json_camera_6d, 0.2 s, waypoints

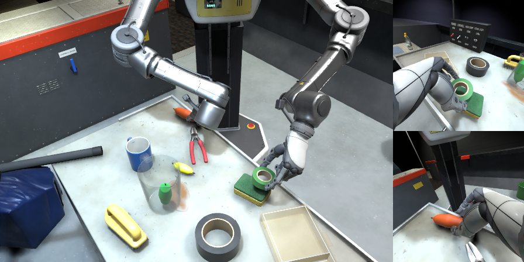R -13 -63 1222, -53 26 81, 61 -55 57, 23, tips 14 24 134, 16 80 136, 7 47 80, -11 44 71. L 193 126 914, -58 63 52, -5 -66 75, 41, tips 12 -10 134, 17 -86 135, 7 -48 67, -11 -46 60. Camera 796, -5 -75 -66
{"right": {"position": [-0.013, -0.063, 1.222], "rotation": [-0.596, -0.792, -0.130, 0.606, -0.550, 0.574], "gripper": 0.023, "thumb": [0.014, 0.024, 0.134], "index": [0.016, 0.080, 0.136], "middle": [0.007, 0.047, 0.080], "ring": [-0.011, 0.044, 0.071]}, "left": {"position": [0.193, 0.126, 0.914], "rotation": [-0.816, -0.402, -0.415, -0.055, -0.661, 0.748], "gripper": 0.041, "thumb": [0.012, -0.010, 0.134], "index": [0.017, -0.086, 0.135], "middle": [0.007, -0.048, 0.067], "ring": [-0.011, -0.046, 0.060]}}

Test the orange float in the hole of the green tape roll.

{"right": {"position": [-0.013, -0.058, 1.227], "rotation": [-0.592, -0.796, -0.128, 0.607, -0.544, 0.580], "gripper": 0.013, "thumb": [0.015, 0.029, 0.134], "index": [0.016, 0.069, 0.136], "middle": [0.007, 0.047, 0.080], "ring": [-0.011, 0.044, 0.071]}, "left": {"position": [0.193, 0.126, 0.914], "rotation": [-0.817, -0.402, -0.414, -0.055, -0.661, 0.749], "gripper": 0.025, "thumb": [0.012, -0.025, 0.133], "index": [0.018, -0.072, 0.134], "middle": [0.007, -0.048, 0.068], "ring": [-0.011, -0.046, 0.060]}}
